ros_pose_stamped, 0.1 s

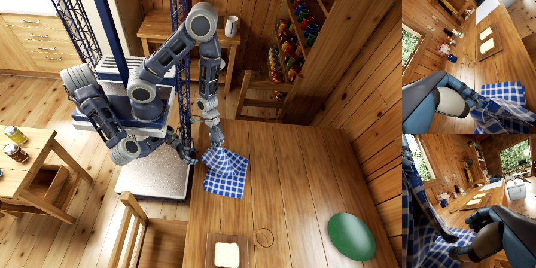R 295 378 122, 3 95 -32, 99 0 10, 50, tips 13 8 104, 18 71 106, 4 71 106, -10 71 102. L 312 468 276, 0 0 -100, -82 -58 0, 0, tips 16 -32 104, 18 -44 106, 4 -42 106, -10 -39 103. Camera 866 434 1116, -59 -3 -81, -9 100 2
right_pose: {position: {x: 0.2945, y: 0.3781, z: 0.1216}, orientation: {x: -0.553, y: -0.596, z: -0.440, w: 0.380}}
right_gripper: {position: 0.0498}
right_thumb: {thumb_x: 0.0128, thumb_y: 0.0081, thumb_z: 0.1045}
right_index: {index_x: 0.0179, index_y: 0.0705, index_z: 0.1055}
right_middle: {middle_x: 0.0035, middle_y: 0.0705, middle_z: 0.1057}
right_ring: {ring_x: -0.0103, ring_y: 0.0706, ring_z: 0.1023}
left_pose: {position: {x: 0.3119, y: 0.4685, z: 0.2764}, orientation: {x: 0.887, y: -0.461, z: -0.001, w: 0.001}}
left_gripper: {position: 0.0000}
left_thumb: {thumb_x: 0.0158, thumb_y: -0.0316, thumb_z: 0.1039}
left_index: {index_x: 0.0184, index_y: -0.0436, index_z: 0.1060}
left_middle: {middle_x: 0.0042, middle_y: -0.0416, middle_z: 0.1061}
left_ring: {ring_x: -0.0103, ring_y: -0.0386, ring_z: 0.1026}

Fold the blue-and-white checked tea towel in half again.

right_pose: {position: {x: 0.2950, y: 0.3809, z: 0.1209}, orientation: {x: -0.535, y: -0.611, z: -0.452, w: 0.368}}
right_gripper: {position: 0.0499}
right_thumb: {thumb_x: 0.0129, thumb_y: 0.0080, thumb_z: 0.1045}
right_index: {index_x: 0.0178, index_y: 0.0707, index_z: 0.1055}
right_ring: {ring_x: -0.0103, ring_y: 0.0704, ring_z: 0.1023}
left_pose: {position: {x: 0.3120, y: 0.4684, z: 0.2767}, orientation: {x: 0.887, y: -0.461, z: -0.002, w: 0.001}}
left_thumb: {thumb_x: 0.0189, thumb_y: -0.0710, thumb_z: 0.0777}
left_index: {index_x: 0.0137, index_y: -0.0152, index_z: 0.0888}
left_middle: {middle_x: 0.0044, middle_y: -0.0281, middle_z: 0.0973}
left_ring: {ring_x: -0.0102, ring_y: -0.0391, ring_z: 0.1023}
